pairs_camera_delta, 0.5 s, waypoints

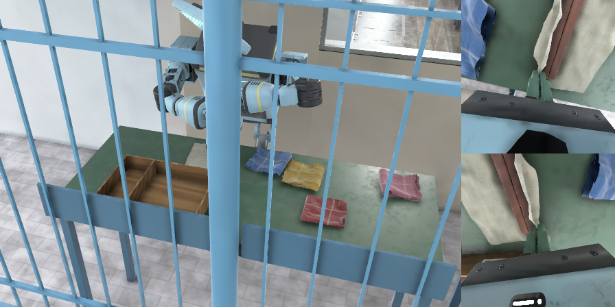R -39 34 1909, -4 79 61, 98 14 -11, 2. L -16 -41 2011, -7 85 53, -98 -14 11, 2. Base. Camera 1170, 0 -82 -58

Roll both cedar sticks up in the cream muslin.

R: position x=-20 y=+1 z=+5 rotation rx=+0.6 ry=-0.8 rz=+1.1 grip=-2 | L: position x=-21 y=+1 z=+6 rotation rx=+0.3 ry=-1.0 rz=+1.5 grip=-2 | base forward=+0 left=+0 turn_left=+0.0
